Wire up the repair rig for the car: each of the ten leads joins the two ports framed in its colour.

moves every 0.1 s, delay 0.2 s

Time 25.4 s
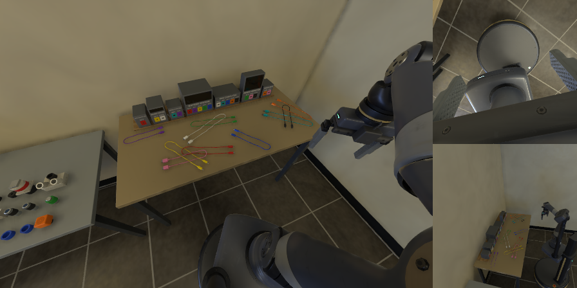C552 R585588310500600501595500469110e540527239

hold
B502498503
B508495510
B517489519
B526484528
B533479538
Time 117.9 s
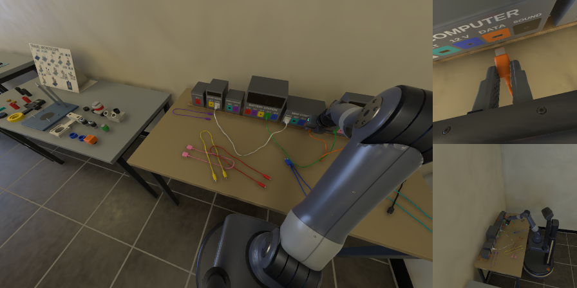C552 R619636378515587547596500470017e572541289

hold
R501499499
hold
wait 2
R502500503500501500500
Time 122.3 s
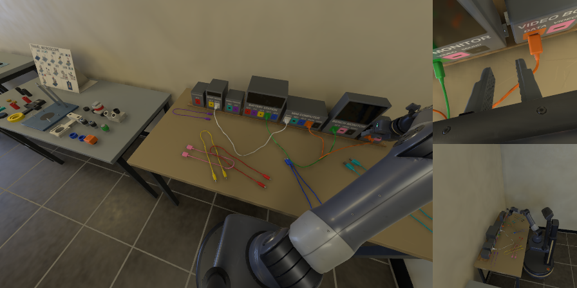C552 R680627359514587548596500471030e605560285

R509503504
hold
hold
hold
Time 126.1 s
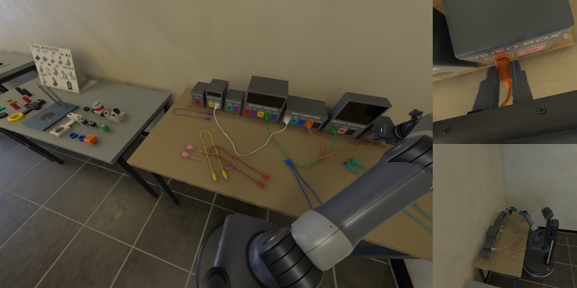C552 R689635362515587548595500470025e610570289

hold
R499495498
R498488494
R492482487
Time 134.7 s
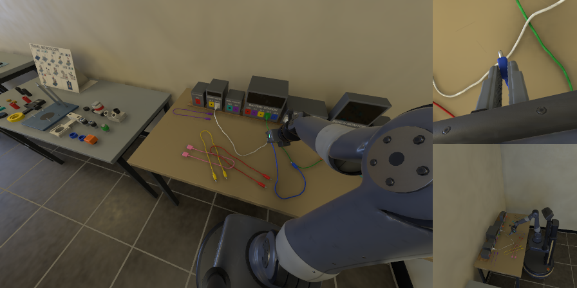C552 R558629363499587549600499504011e549528265

R526506546501521500500
R540510538501520500500
R540511533501515500500
R532512531500509500500
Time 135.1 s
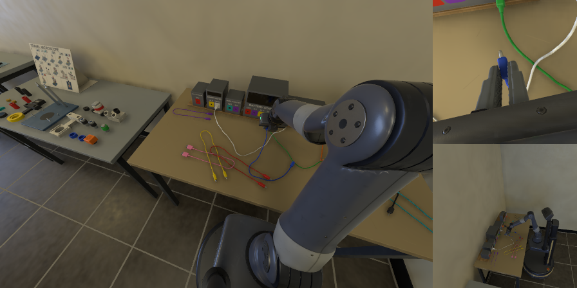C552 R567631380511587549598500479011e551533282

R521509525500504500500
R513506518
R506502509
hold
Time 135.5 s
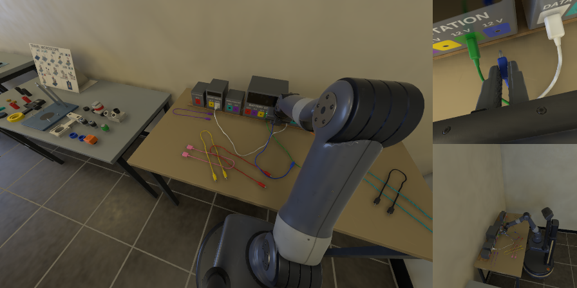C552 R577636391515587547596500471011e554540294

hold
hold
hold
hold
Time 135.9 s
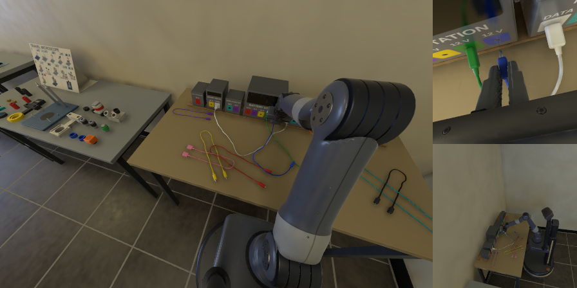C552 R577636392515587548596500471011e555540294

hold
R500499498
hold
hold
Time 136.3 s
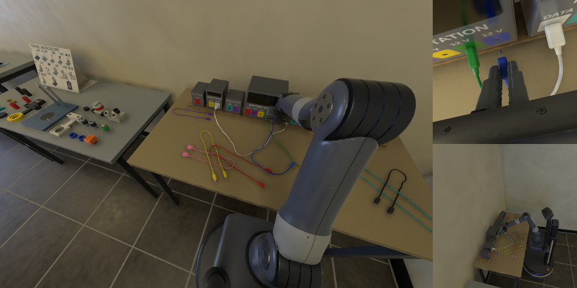C552 R577636392515587548596500471011e555540294

R501499499
hold
R501499502500501500500
R502499506500502500500
R503499508
R503499506
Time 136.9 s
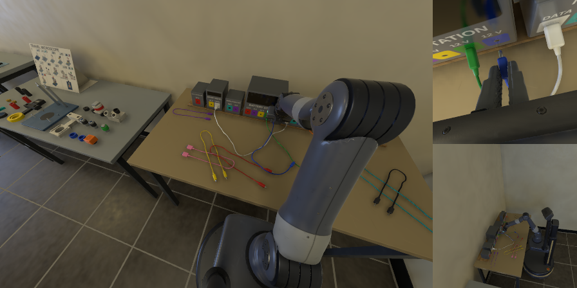C552 R578636393515587547595500469011e555541295

R502499504
R502499504
R502499505501500500500
R503499509
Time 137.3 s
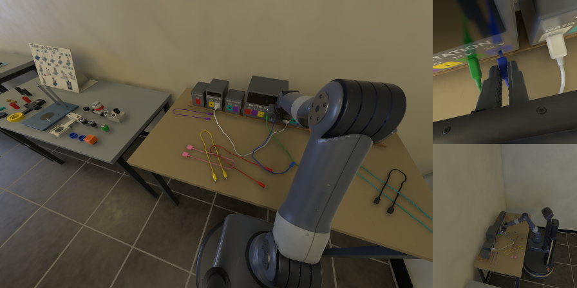C552 R579636396515587547595500469011e555542297

R504499511502501499500
R504500511
R504500509
hold
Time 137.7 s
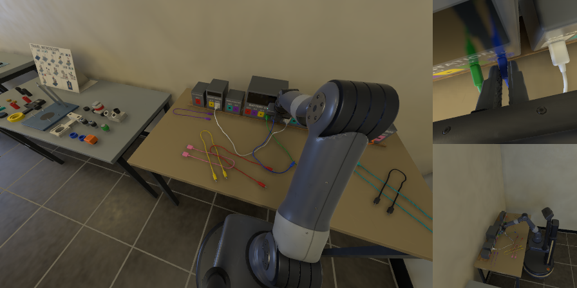C552 R579635398516587547595499468011e556543299

R503500506
R502499503502500500500
R501499501501500500500
R501499499
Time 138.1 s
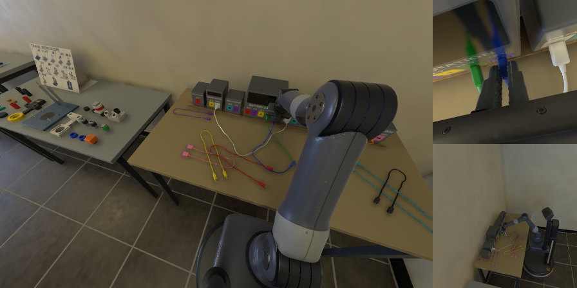C552 R579635398516587547595500468011e556543299

R501499498
hold
hold
hold
